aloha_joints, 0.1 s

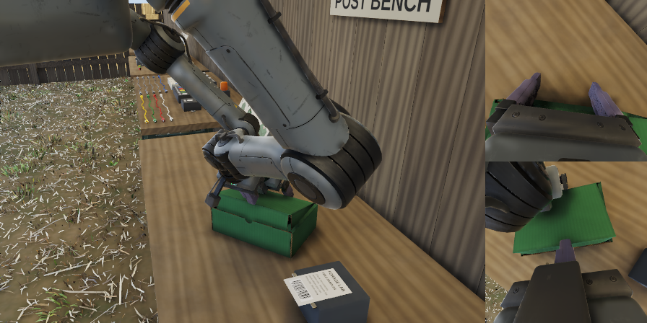R joints 31 24 -87 96 1 -62 72, 418 9 146, 55 16 -82, 29 -96 0, 0. L joints 57 1 -124 43 -27 -36 -27, 595 103 59, 59 17 -79, 28 -96 1, 94. Torso joints 657. Base. Camera -145 -605 611, 60 69 -40, 75 -66 -2
[1.000, 0.010, -2.168, 0.745, -0.479, -0.622, -0.470, 1.00, 0.548, 0.425, -1.512, 1.677, 0.018, -1.086, 1.258, 0.00, 0.657, 0.000, 0.000, 0.000]

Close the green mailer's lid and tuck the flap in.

[1.007, 0.015, -2.158, 0.758, -0.499, -0.616, -0.470, 1.00, 0.481, 0.346, -1.315, 1.548, -0.210, -1.059, 1.271, 0.00, 0.657, 0.000, 0.000, 0.000]
